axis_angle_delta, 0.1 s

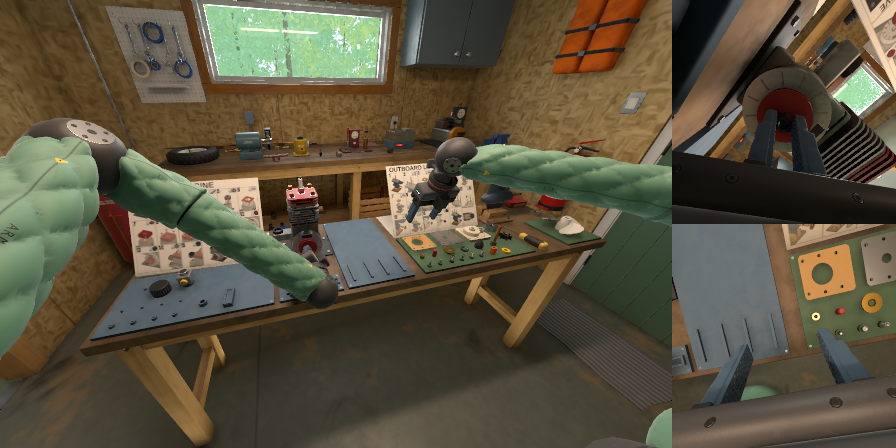R 662 -437 193, 35 0 -94, -1 -100 0, 70. L 753 -97 61, 99 0 -14, 12 46 88, 17. Base. Camera 148 -28 518, 84 -22 -50, -26 -97 0

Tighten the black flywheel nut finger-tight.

right position: 0.0 0.0 0.0
left position: 0.0 -0.1 0.0; rotation: 0.99 0.00 -0.15 27.9; gripper: 1.3
base: 0.0 0.0 0.0
